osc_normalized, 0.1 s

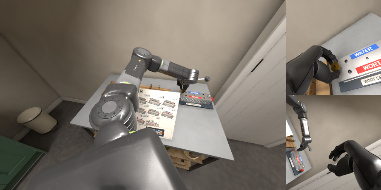R 480 -30 507, 38 55 -74, -9 82 56, 14, tips 15 32 124, 24 61 126, 6 61 125, -10 40 66, -21 39 60. L 533 475 108, 3 0 -100, -49 -87 -1, 22, tips 16 -27 124, 24 -64 125, 6 -64 125, -10 -43 56, -22 -42 51. Base. Head 67 44. Camera 44 76 624, 25 66 -71, 92 -39 -4

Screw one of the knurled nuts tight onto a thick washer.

[0.000, 0.000, 0.000, 0.000, 0.000, 0.000, 0.71, 0.000, 0.000, 0.000, 0.000, 0.000, 0.000, 0.000, 0.000, 0.000, 0.000, 0.000, 0.000, 0.000, 0.000, 0.000, 0.000, 0.000, 0.000, 0.000, 0.000, -0.194, 0.85, 0.000, 0.000, 0.000, 0.000, 0.000, 0.000, 0.000, 0.000, 0.000, 0.000, 0.000, 0.000, 0.000, 0.000, 0.000, 0.000, 0.000, 0.000, 0.000, 0.000]
